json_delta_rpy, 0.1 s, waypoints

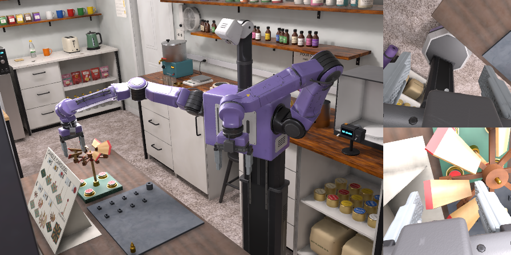R 483 -655 234, 0 0 -100, -96 27 0, 72. L 424 183 358, 0 0 -100, 25 -97 0, 94. Base. Camera 1396 832 987, -71 -60 -38, -62 78 -7

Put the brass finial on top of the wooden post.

{"right": {"position": {"x": 3.1, "y": 28.1, "z": 30.0}, "rotation": {"roll": 0.3, "pitch": -0.3, "yaw": 0.1}}, "left": {"position": {"x": -0.6, "y": 0.6, "z": 0.5}}}
